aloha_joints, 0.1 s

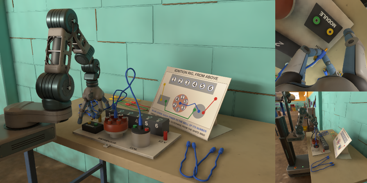R joints 60 -82 11 134 1 33 -68, 412 -41 45, 3 -1 -100, 0 100 -1, 9, tips 0 -12 155, 98 0 155, 0 16 157, -97 0 156. Torso joints 571. Base. Camera -398 -1075 529, 71 65 -27, 67 -74 -2
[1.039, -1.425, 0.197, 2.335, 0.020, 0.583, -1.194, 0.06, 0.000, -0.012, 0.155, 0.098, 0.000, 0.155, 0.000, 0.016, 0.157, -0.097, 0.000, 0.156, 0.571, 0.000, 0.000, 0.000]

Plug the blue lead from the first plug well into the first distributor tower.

[1.030, -1.413, 0.087, 2.306, 0.008, 0.738, -1.130, 0.00, 0.000, 0.004, 0.146, 0.098, 0.000, 0.156, 0.000, -0.011, 0.139, -0.097, 0.000, 0.156, 0.571, 0.000, 0.000, 0.000]
